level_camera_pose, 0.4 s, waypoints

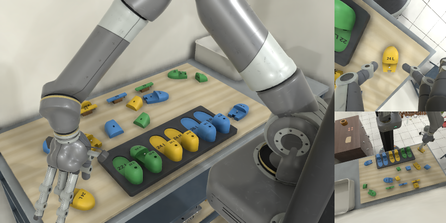R -224 701 607, 0 100 0, -32 0 -95, 66, tips 0 -45 176, 30 125 157, 0 43 178, -30 125 156. Base. Camera 781, 2 59 81, 100 -3 0
R444675402500600500468500405066t500500500i500500500m500500500r500500500 B500500500

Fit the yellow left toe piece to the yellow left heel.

R444685402500600500468500405066t500500501i500499500
